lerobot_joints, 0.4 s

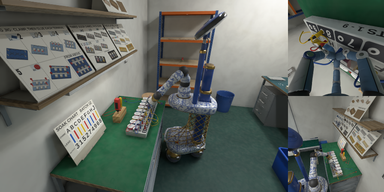R joints -88 48 -36 95 -17 64 5, 390 291 69, 39 -60 -69, 55 76 -35, 2, tips 0 -9 133, 7 4 130, -7 7 134. Torso joints 473. Base. Camera 79 1663 837, 24 -87 -43, -96 -27 0
{"j1.pos": -87.9, "j2.pos": 48.4, "j3.pos": -36.3, "j4.pos": 95.2, "j5.pos": -16.8, "j6.pos": 64.5, "j7.pos": 4.9, "grip.pos": 1, "thumb_x.pos": 0.0, "thumb_y.pos": -9.1, "thumb_z.pos": 133.0, "index_x.pos": 6.8, "index_y.pos": 3.8, "index_z.pos": 130.1, "middle_x.pos": -7.4, "middle_y.pos": 6.7, "middle_z.pos": 133.9, "t1.pos": 473.4, "forward.pos": 0.0, "left.pos": 0.0, "turn_left.pos": 0.0}

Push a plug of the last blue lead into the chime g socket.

{"j1.pos": -87.9, "j2.pos": 48.3, "j3.pos": -36.3, "j4.pos": 95.2, "j5.pos": -16.7, "j6.pos": 64.5, "j7.pos": 4.9, "grip.pos": 15, "thumb_x.pos": 0.0, "thumb_y.pos": -19.2, "thumb_z.pos": 133.0, "index_x.pos": 15.4, "index_y.pos": 8.6, "index_z.pos": 132.2, "middle_x.pos": -16.0, "middle_y.pos": 9.1, "middle_z.pos": 132.2, "t1.pos": 473.5, "forward.pos": 0.2, "left.pos": 0.0, "turn_left.pos": 0.0}
